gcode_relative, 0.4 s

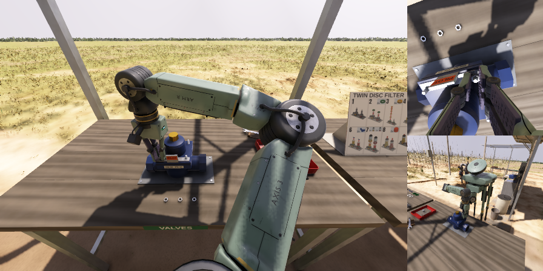R 595 150 132, 3 -3 -100, 28 96 -2, 12. Base. Camera 244 -1 464, 81 -1 -58, -1 -100 0

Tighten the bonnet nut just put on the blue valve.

G91 G1 X0.0 Y0.0 Z0.0 A0.0 B0.1 C0.2 S26.6
